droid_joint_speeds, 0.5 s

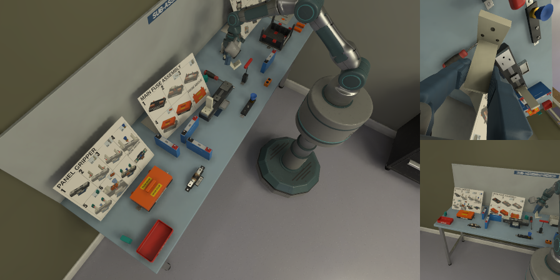R joints -20 49 78 22 59 -49, 605 299 191, -18 28 -94, -80 51 31, 35. Torso joints 306. Base. Camera -131 1174 1334, 32 -35 -88, -66 -75 6

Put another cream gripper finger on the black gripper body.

[0.02, -0.05, 0.29, 0.81, -0.02, -1.72, 1.00, 0.000, 0.000, 0.000, 0.000]
